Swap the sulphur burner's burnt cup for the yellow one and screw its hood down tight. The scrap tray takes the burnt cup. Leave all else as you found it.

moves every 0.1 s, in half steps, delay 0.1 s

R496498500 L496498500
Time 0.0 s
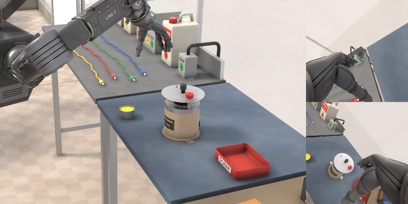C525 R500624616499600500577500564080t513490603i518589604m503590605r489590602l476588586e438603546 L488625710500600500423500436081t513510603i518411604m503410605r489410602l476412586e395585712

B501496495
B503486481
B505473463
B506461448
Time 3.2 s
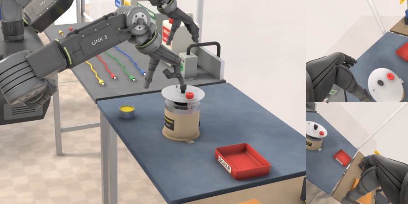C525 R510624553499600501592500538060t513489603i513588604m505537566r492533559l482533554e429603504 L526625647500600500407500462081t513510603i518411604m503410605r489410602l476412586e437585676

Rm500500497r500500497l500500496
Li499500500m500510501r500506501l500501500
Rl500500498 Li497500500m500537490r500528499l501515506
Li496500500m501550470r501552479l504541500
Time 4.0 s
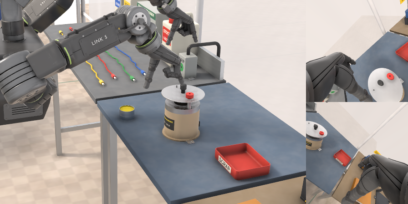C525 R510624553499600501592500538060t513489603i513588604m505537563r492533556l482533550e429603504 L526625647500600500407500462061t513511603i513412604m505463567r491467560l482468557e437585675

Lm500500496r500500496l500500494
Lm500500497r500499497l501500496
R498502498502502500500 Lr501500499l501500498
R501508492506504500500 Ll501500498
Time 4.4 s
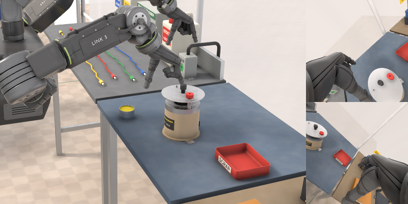C525 R510624553499600501592500538060t513489603i513588604m505537563r492533556l482533550e429603504 L526625647500600500407500462060t513511603i513412604m505463563r491466556l482467551e437585675

R505516484514506501500e505534484
R509526481520508503500e511552479
R513538481526510506500e520570475
R519548485528510508500e526580476
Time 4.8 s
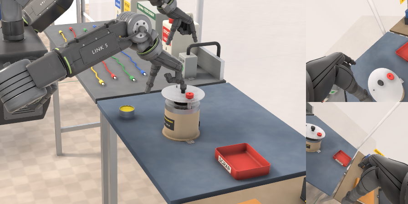C525 R511628550498599510594499534060t513489603i513588604m505537563r492533556l482533550e430610501 L526625646500600500407500462060t513511603i513412604m505464563r492467556l482467550e437585675

R526556498532508508500e537586480
R533562518531504510500e551594485
R539564543529500512500e569596494
R544562567527494514500e588586508
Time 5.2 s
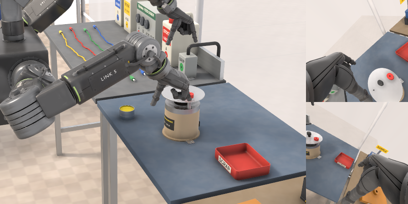C525 R516638552493596528595498531060t513489603i513588604m505537563r492533556l482533550e437625498 L526625646500600500407500462060t513511603i513412604m505464563r492467556l482467550e437585676

R546554591521490511500e597568518
R545540611513486509500e604548531
R540526625504484506500e611528545
R534512630496484504500e609502553 Le500502498
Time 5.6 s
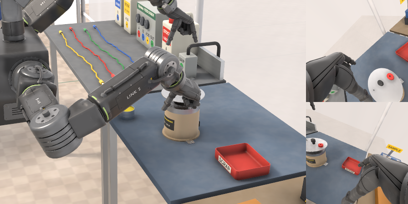C525 R523645565485592536593501536060t513489603i513588604m505537563r492533556l482533550e448633501 L526626646500600500408500462060t513511603i513412604m505464563r492467556l482467550e437585676

R530498626488486499500e600478561
R524484618478488493500e588450562
R521474602471492488500e574426563
R517468579469496484500e554418558
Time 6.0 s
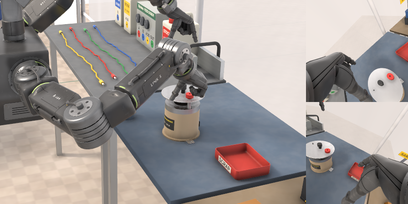C525 R529645587483595526590504544060t513489603i513588604m505537563r492533556l482533550e468629512 L526625647500600500408500462060t513511603i513412604m505464563r492467556l482467550e437585675

R516464557469500482500e535416550
R515462539469504482500e521420543
R515462523471508482500e511424539
R511464511475508484500e502434530
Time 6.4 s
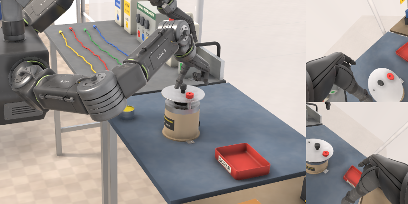C525 R532640594492599509591503542060t513489603i513588604m505537563r492533556l482533550e473616520 L526625647500600500407500462060t513511603i513412604m505464563r492467556l482467550e437585675

R510468505481508485500e496444524
R506476500487506489500e495460516
R502484500
hold
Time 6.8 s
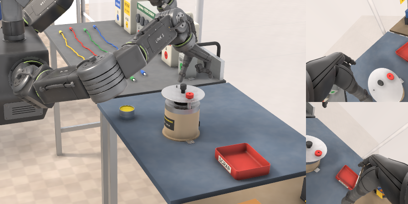C525 R534636594499600501592500539060t513489603i513588604m505537563r492533556l482533550e472608523 L526625647500600500407500462060t513511603i513412604m505464563r492467556l482467550e437585675

hold
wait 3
R494498502
R494496502
R494496502
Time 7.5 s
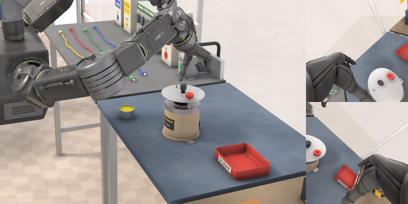C525 R534635594500600500592500539060t513489603i513588604m505537563r492533556l482533550e472608523 L526625647500600500407500462060t513511603i513412604m505464563r492467556l482467550e437585675

hold
hold
R495502512500508500500t500502501i500498501 L489510517500506500500t500498501i500502501e500504526
R497506522500514498500t500507501i500492501 L482524533500512500500t500493501i500508501e496506558
R496514538500526498500t500511501i500488501 L472538556500520500500t500489501i500512501
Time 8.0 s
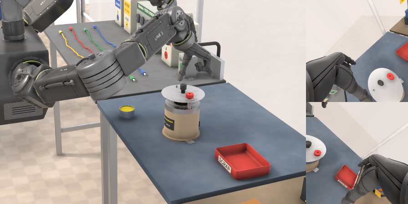C525 R533635595500600500593500537059t513490603i513587605m505537563r492533556l482533550e472607524 L525626647500600500407500463059t513510603i513413605m505464563r492467556l482467550e437585679

R497518550500534500500t500512501i500488500 L467548570500526500500t500488501i500512500
R496522558500542500500i500489500 L461556580500528500500i500511500
R496524562500546500500i500496500 L459558579498530500500i500510500e472528614
R496526564500548498500t500504498i500495500e523450580 L459558579500530500500t500496498i500505500
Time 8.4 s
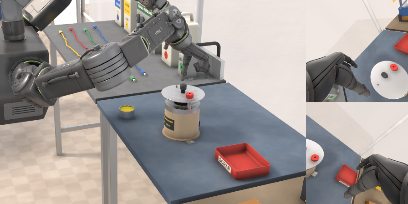C525 R533639602500600500598500519038t513503606i513572605m505537563r492533556l482533550e476602532 L521634658500600500403500476038t513497606i513428605m505464563r492467556l482467550e432586696

R496526566500548500500t500507499e518442591 L461558582500530500500t500493499i500504500
R496526566500548500500t500512500i501485499m500500499r500500499l501500499e511438601 L461560582500530500500t500494500i500501500
R496526564500548500500t499500500i500499500m500500499r500501500l501500500e509442609 L459560581500530500500t500487499i501516497m500500499r500499499
R496526564500548498500t500502500m499500500e504448617 L459560581500530500500t500499500i500501500m500500499
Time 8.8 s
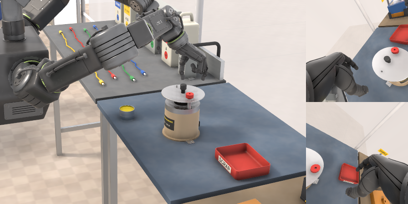C525 R533643613499600500600501492026t513511605i513563605m505537562r492533555l482533550e478593547 L515644671500600500400500493030t513491605i513434605m505464563r492467556l482467550e426592712

R498524564500548498500t500499500i499506500m500500501e502456620 L461556580500530500500t500494499i500505499
R498524564500548498500e506470621 L465550568500526502500t499501500i499493501m500500501
R498526564500548500500e506482623 L473538552500520502500m500500501
R498528564500548500500e508496619 L482524531
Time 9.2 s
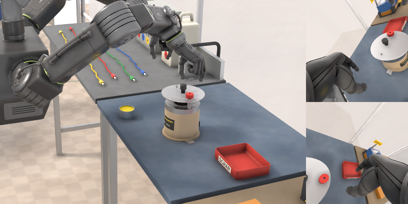C525 R533647623500600500594500465029t513511605i513567605m505537563r492534556l483533550e478587565 L509653683500600500400500509023t513486604i513438605m505464562r492466555l482467550e420599724

R498534560500548500500e509510615 L491510515500506500500t500501500i500498500
R497548550500538498500e512522595
R496566536500528498500e517532573
R497568520500516498500e517532547
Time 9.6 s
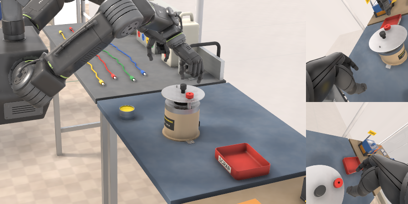C525 R533654633500600500582500443029t513511605i513568605m505537563r492534556l483533550e480589581 L507655687500600500401500513025t512487604i513435605m505464563r492466555l482467550e419600725

R497560510
R498548502
R498538500
R498526498
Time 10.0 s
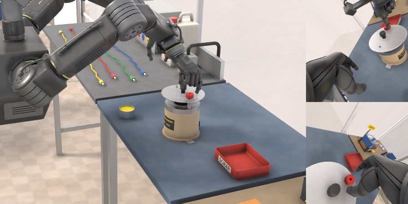C525 R533664635501600500579499439029t513511605i513568605m505537563r492534556l483533550e482593585 L507655687500600500401500513026t512487604i513434605m505464563r492466555l482467550e419600725

R498514498500500500500
hold
hold
hold
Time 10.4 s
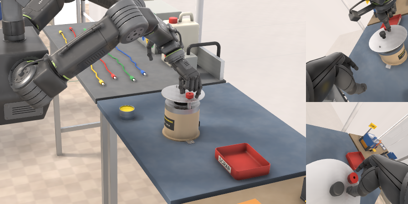C525 R533666635501600500579499439029t513511605i513568605m505537563r492534556l483533550e483593585 L507655686500600500401500513026t512487604i513434605m505464563r492466555l482467550e419600725

hold
hold
R498498496
R500498496 L496498498
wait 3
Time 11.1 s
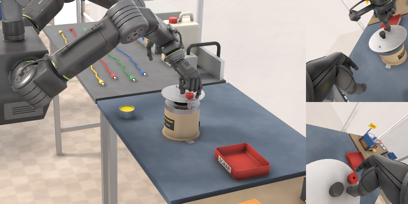C525 R533666634501600500579499439029t513511605i513568605m505537563r492534556l483533550e483593585 L507655686500600500401500513026t512487604i513434605m505464563r492466555l482467550e418600725

R498504500t500504500i500497500
R498510500t500509500i500492500
Rt500513500i500488500
Rt500509500i500491500
Rt500507499i501493499m500500499r500500499l500500499
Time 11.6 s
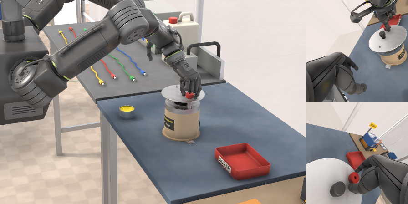C525 R533668634500600500579499439014t513521605i513558605m505537563r492534556l483533550e483594585 L507655686500600500401500513026t512487604i513434605m505464563r492466555l482467550e418600725

Rt501515495i502486495m500500497r500500497l500500498
Rt503524491i504478491
R500500498500496500500t503525491i504477491m500500497l500500498
R500498498500478500500t502525490m500500497r500500498l501500498
R500498500500452500500t504525491r500500498
